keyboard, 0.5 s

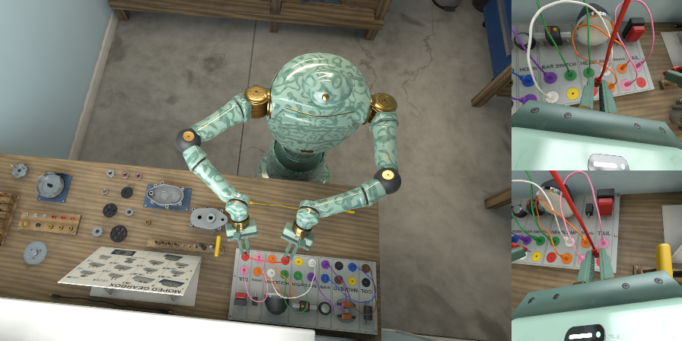R -35 1342 161, 11 72 -69, -99 -1 -17, 11. L 132 1341 145, -29 73 -62, -90 1 44, 11. Base. Camera 1477, 0 94 34, 100 -1 0

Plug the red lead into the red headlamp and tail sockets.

R> f48 s1 k1 x11 L> a2 f47 s1 x11
